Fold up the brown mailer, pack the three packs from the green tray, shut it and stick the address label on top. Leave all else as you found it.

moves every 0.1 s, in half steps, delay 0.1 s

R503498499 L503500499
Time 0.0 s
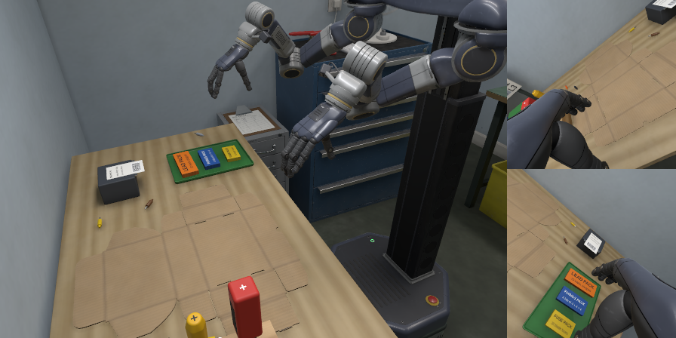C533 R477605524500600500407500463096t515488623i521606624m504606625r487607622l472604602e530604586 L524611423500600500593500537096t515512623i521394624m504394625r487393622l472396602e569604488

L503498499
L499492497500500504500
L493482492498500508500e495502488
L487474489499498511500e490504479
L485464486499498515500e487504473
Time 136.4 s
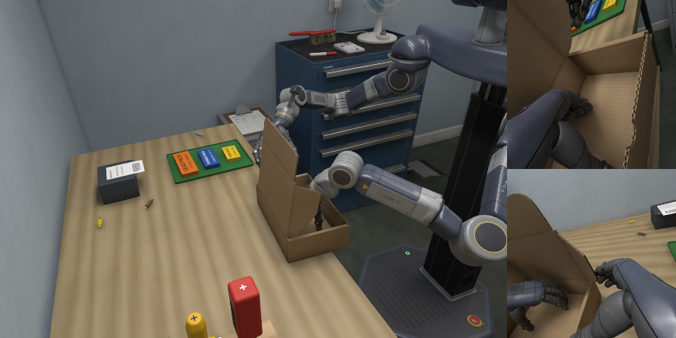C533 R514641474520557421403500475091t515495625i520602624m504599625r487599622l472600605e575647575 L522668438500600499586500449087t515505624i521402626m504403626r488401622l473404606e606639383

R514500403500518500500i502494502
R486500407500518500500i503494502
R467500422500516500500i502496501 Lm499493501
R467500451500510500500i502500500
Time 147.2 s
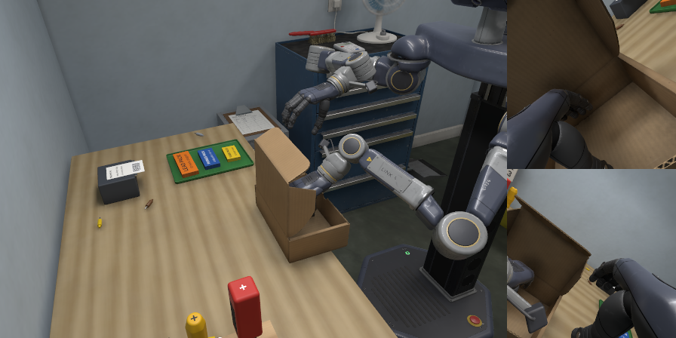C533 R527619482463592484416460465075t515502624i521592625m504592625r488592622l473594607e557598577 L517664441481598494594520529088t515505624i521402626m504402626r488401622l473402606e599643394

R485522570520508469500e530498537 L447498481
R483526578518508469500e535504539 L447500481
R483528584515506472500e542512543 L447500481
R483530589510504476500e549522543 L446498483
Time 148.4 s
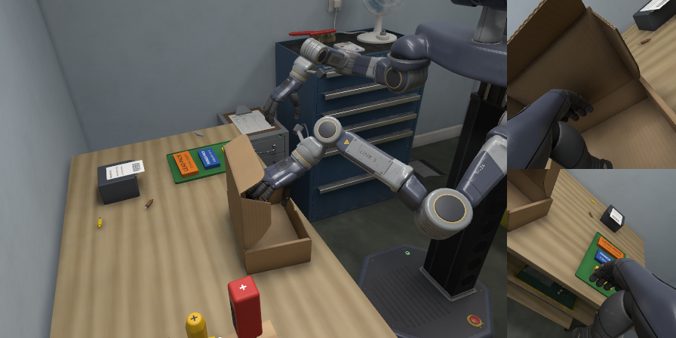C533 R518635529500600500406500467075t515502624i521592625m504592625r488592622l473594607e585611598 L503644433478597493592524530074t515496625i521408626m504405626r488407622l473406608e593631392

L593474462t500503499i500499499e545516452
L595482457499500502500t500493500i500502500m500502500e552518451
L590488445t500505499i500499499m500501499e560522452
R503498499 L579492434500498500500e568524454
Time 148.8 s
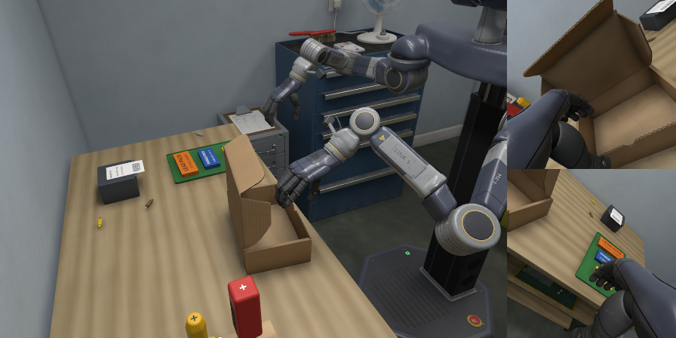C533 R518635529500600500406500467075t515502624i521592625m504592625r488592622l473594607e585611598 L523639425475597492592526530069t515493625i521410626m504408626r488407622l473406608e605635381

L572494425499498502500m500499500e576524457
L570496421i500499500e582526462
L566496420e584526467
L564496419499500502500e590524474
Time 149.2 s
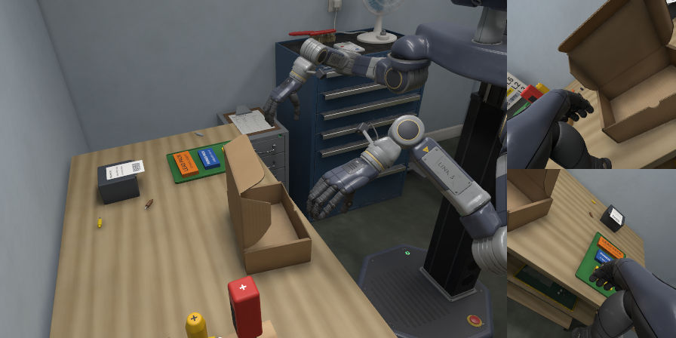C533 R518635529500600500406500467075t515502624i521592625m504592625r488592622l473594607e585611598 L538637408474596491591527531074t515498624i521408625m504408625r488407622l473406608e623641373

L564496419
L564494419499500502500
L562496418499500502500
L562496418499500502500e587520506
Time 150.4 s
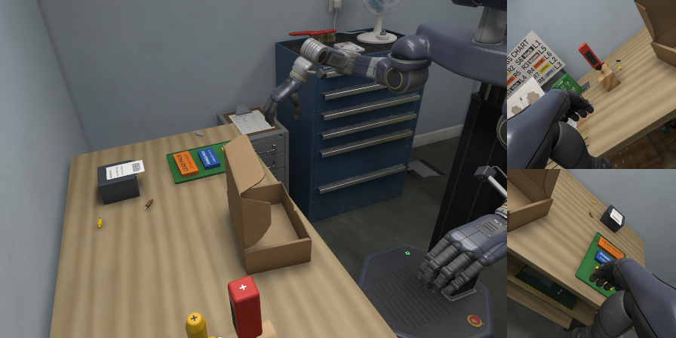C533 R518635529500600500406500467075t515502624i521592625m504592625r488592622l473594607e585611598 L580635354468594489589533530074t515498624i521408625m504408625r488407622l473406608e671653379

L537496455
L513498486
hold
hold
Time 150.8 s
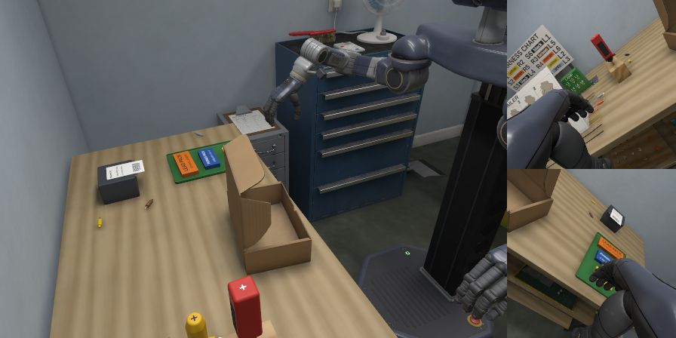C533 R518635529500600500406500467075t515502624i521592625m504592625r488592622l473594607e585611598 L586634346468594489589534531074t515498624i521408625m504408625r488407622l473406608e672653380

hold
B506495500
B515486500
B525476500
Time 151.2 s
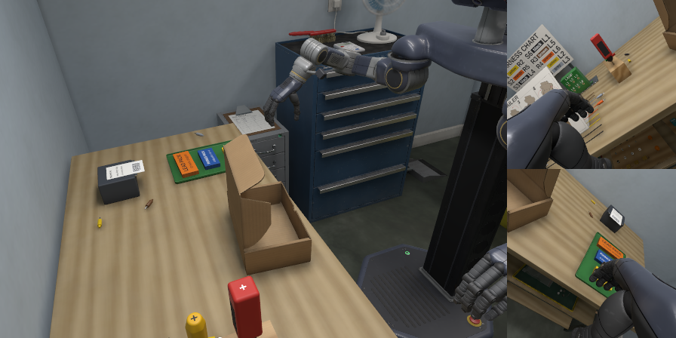C533 R517634529500600501406500467075t515502624i521592625m504592625r488592622l473594607e581611600 L585634347468594489589534531074t515498624i521408625m504408625r488407622l473406608e669653382

L490498507 B533468501
B539462501
B542460500
B542460500
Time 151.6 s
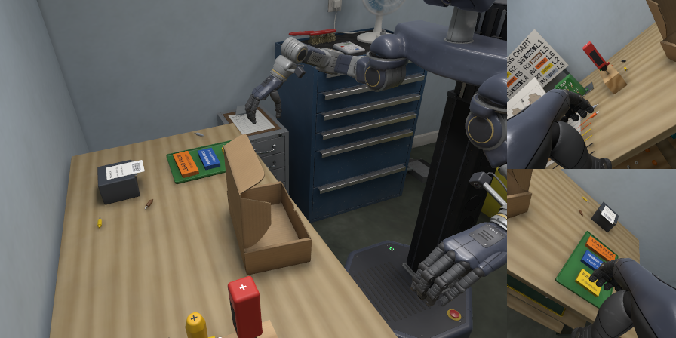C533 R497635539500600500406500467075t515502624i521592625m504592625r488592622l473594607e560611609 L565634356468594489589534531074t515498624i521408625m504408625r488407622l473406608e648652391

B539462501
B534467501
B527475500
B518483500
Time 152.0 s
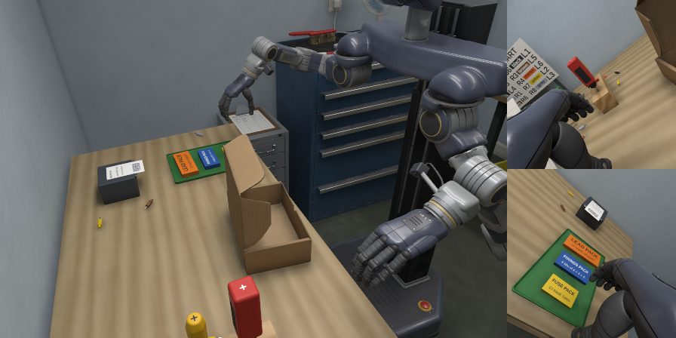C533 R475635548500600500406500467075t515502624i521592625m504592625r488592622l473594607e541611618 L544634366468594489589534531074t515498624i521408625m504408625r488407622l473406608e629652400

B508493500
hold
hold
hold
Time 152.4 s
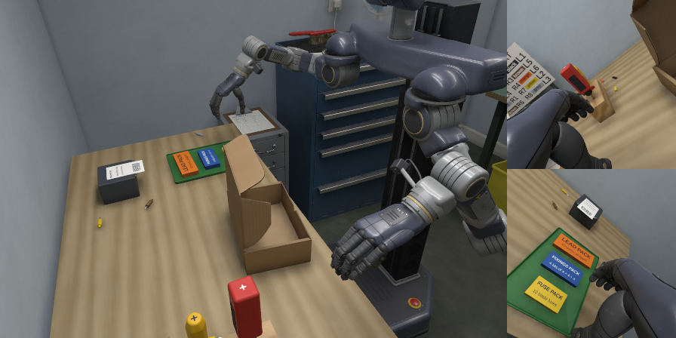C533 R472634549500600500406500467075t515502624i521592625m504592625r488592622l473594607e538611619 L541634367468594489589534531074t515498624i521408625m504408625r488407622l473406608e627653401

hold
hold
hold
hold
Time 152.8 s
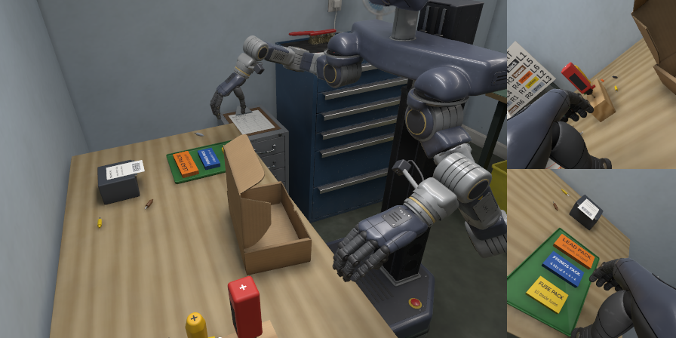C533 R472635549500600500406500467075t515502624i521592625m504592625r488592622l473594607e538611619 L540634367468594489589534531074t515498624i521408625m504408625r488407622l473406608e627652401

R475508472t500501500
R445518443500498500500
R434522431
R436520432500498500500e431492454
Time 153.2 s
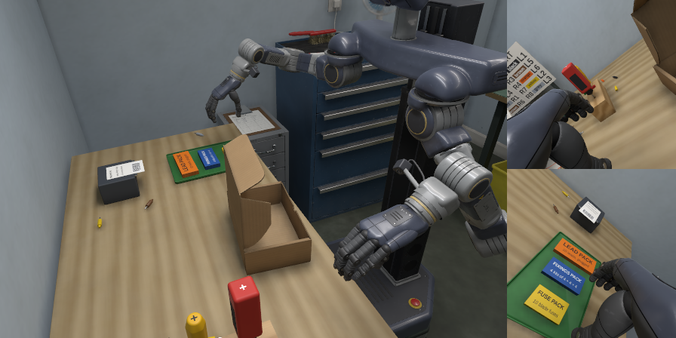C533 R464637541501600500406501466075t515502624i521592625m504592625r488592622l473594607e526610612 L540634367468594489589534531074t515498624i521408625m504408625r488407622l473406608e627652401

R438518433499498502500e434494447
R439518436e439498445
R437520435499498502500e442500439
R434522436499498502500e447504437
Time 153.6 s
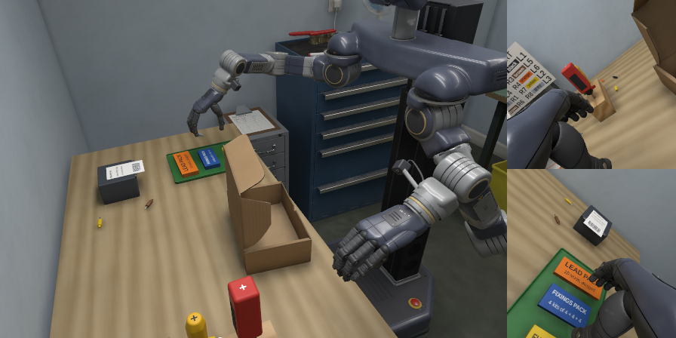C533 R450642526501600500406501465075t515502624i521592625m504592625r488592622l473594607e512609599 L540634367468594489589534531074t515498624i521408625m504408625r488407622l473406608e627653401

R433528444499498502500e455508439
R434536462499498502500e465512445
R441548500499498502500e486524472
R452554534e503530497
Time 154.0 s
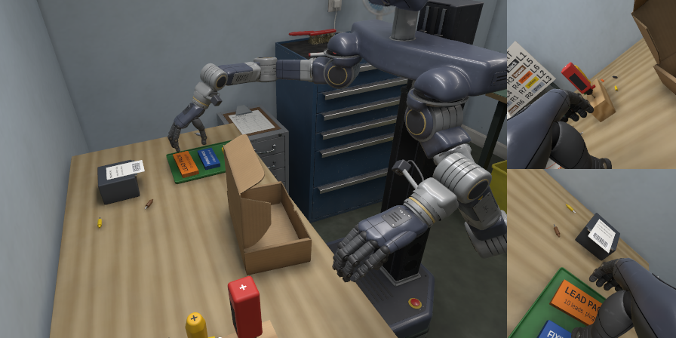C533 R435649515501600500407501463075t515502624i521592625m504592625r488592622l473594607e505612588 L540634367468594489589534531074t515498624i521408625m504408625r488407622l473406608e627652401

R473536532
R492510514
hold
hold
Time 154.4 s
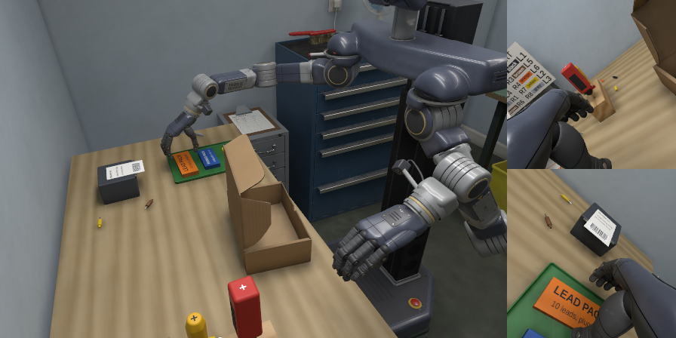C533 R430656520501600500407500463075t515502624i521592625m504592625r488592622l473594607e506615589 L540634367468594489589534531074t515498624i521408625m504408625r488407622l473406608e627652401

hold
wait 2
R504498502
hold
hold
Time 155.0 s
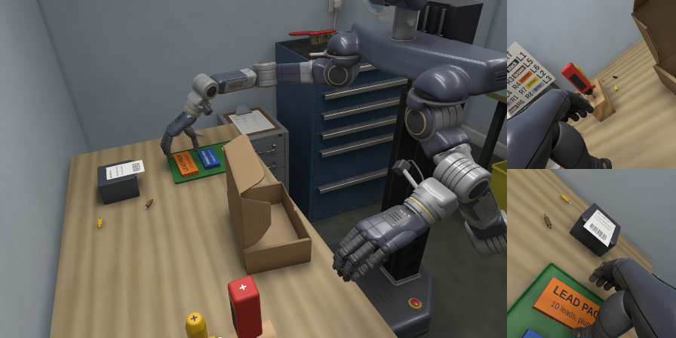C533 R430656520500600500407500463075t515502624i521592625m504592625r488592622l473594607e506615589 L540634367468594489589534531074t515498624i521408625m504408625r488407622l473406608e627652401

hold
R502530510
R503558519
R502556514
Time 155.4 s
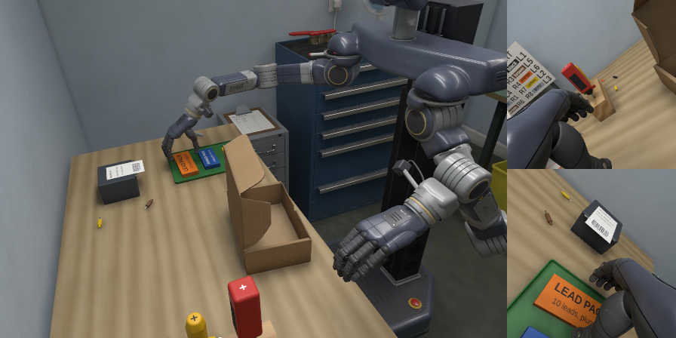C533 R430662522500600500407500463075t515502624i521592625m504592625r488592622l473594607e507619590 L540634367468594489589534531074t515498624i521408625m504408625r488407622l473406608e627652401

R502536505
R502518501
hold
hold
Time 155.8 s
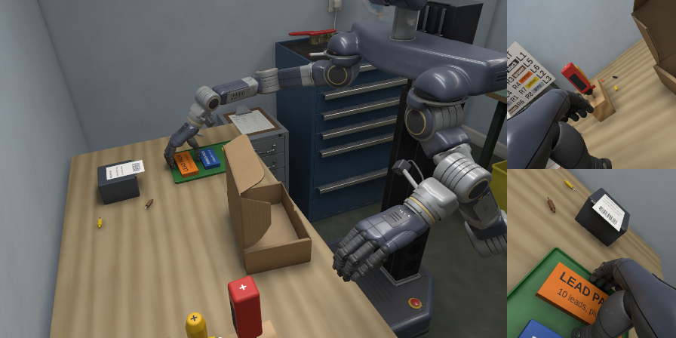C533 R430667523500600500407500463075t515502624i521592625m504592625r488592622l473594607e508622590 L540634367468594489589534531074t515498624i521408625m504408625r488407622l473406608e627652401

Rt500504500i500495500m500496500r500496500l500490502
Rt500512500i500487500m500488500r500488500l500489502
Rt500512500i500487500m500488500
Rt500502500i500499500m500497500r500493500l500498500
Rt500508500i500497500m500501500r500497500l500499500
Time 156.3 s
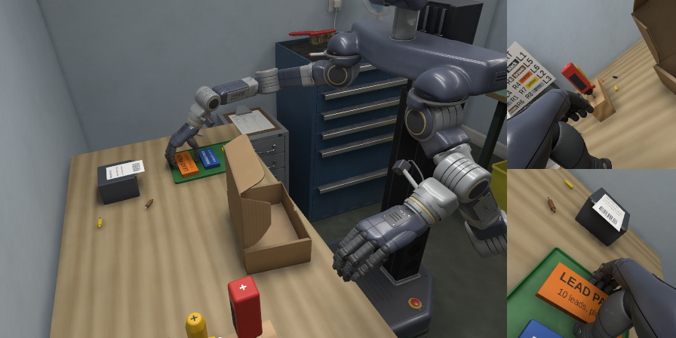C533 R430667523500600500407500463056t515511625i521581625m504582625r488582622l473583609e508622590 L540634367468594489589534531074t515498624i521408625m504408625r488407622l473406608e627652401

Rt502525496i499489499m500497499r500499500
Rt503541490i499479497m500491498r500494499
Rt503540488i499478496m500490498r500493499
R502492501t503541486i500473494m500485497l500496500
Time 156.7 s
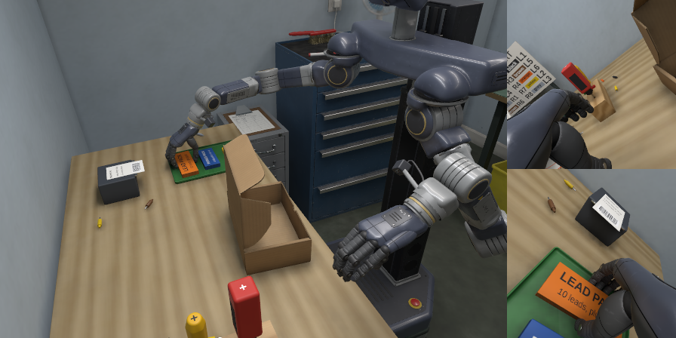C533 R430667523500600500407500463052t516515624i521582625m504582625r488582622l473583609e508622590 L540634367468594489589534531074t515498624i521408625m504408625r488407622l473406608e627652401

R502464501t502539488i500474495m501486498l500494500e495476502
R502436501t501535490i500476496m501487498e492464503
R502450501t500530492i500480497m501490498r500495499e492474499
Rt499524495i500484498m500492499r500497500
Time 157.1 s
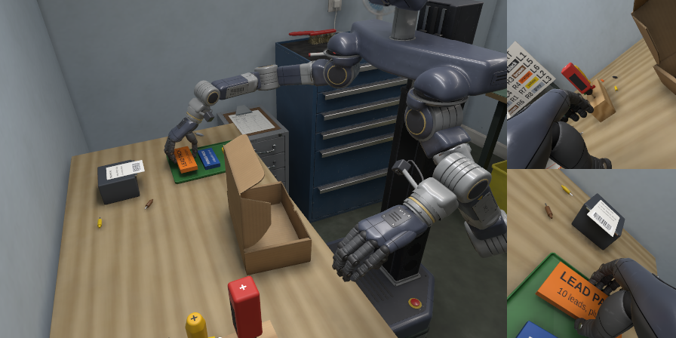C533 R430659523500600500407500463052t516514625i521581625m504581625r488581622l473577609e507616591 L540634367468594489589534531074t515498624i521408625m504408625r488407622l473406608e627653401

R502498501t499518497i500488499m500494499
Rt498514498i500490499m500496499r500498500
R505492498t499511499i500492500m500497500
R519468476t499513498i500491499
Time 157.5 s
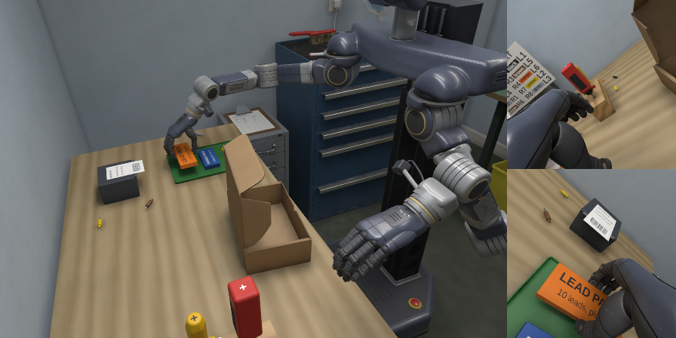C533 R430658523500600500407500463053t515513624i521581625m504581625r487581622l473577609e507616591 L540634367468594489589534531074t515498624i521408625m504408625r488407622l473406608e627652401

R534444452499502502500t500519497i500489499m500495499r500497500
R554446443500504500500t501529494i499484497m500492498r500496499
R569460448500504500500t502532493i499483497m500491498r500495499e490474489
R580474452t502532493i499482497l500499500e495480496
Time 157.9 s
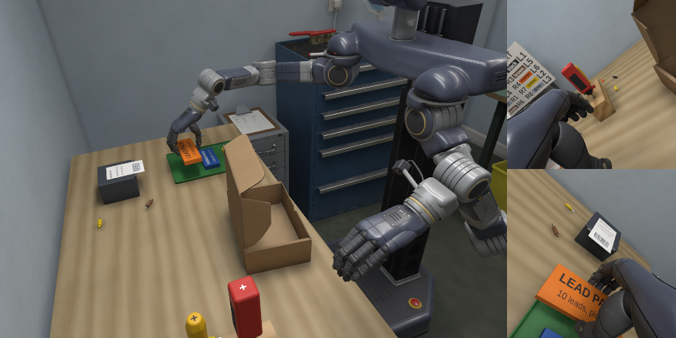C533 R439649513500600500406500465053t514513624i521580625m504581625r487581622l473577609e505611589 L540634367468594489589534531074t515498624i521408625m504408625r488407622l473406608e627652401

R586484455500502500500e493488490
R587492456501504498500t502530494i500483498e490490487
R589494456t502528495i500484498m500493499r501496500
R589492456500502500500t501526495i500485498
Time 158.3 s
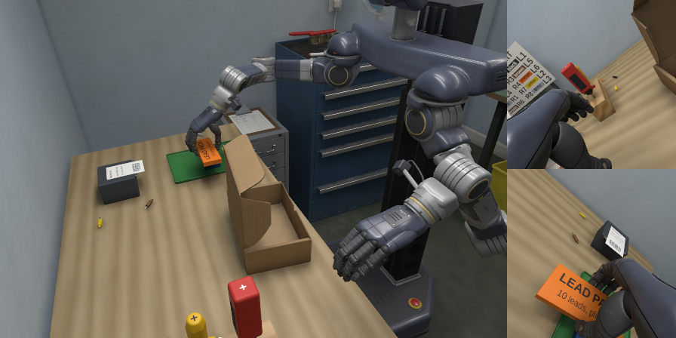C533 R458646502500600500406500467053t515513624i521580626m504581625r487581621l473576609e503609586 L540634367468594489589534531074t515498624i521408625m504408625r488407622l473406608e627653401

R589494456500504500500t501524496i500486498m500494499r501497500
R589494458t500522496i500487498e481488463
R589494458501502498500i500488498e479484454
R589494458501504498500t500521497r500497500e477490444
